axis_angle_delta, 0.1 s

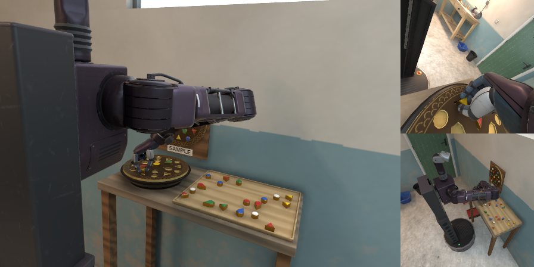R 362 32 64, 0 0 -100, -44 90 0, 10, tips 13 27 104, 21 49 105, 5 50 105, -9 34 51, -18 34 46. Base. Camera -351 -411 422, 92 31 -25, 33 -94 7

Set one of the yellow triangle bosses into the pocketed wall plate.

position: -0.1 0.1 -0.4; rotation: -0.40 0.12 -0.91 0.1; gripper: 0.0; thumb: 0.0 0.4 -0.1; index: -0.1 -0.2 -0.1; middle: 0.0 -0.2 -0.1; ring: 0.0 0.0 0.0; little: 0.0 0.0 0.0
base: 0.0 0.0 0.0
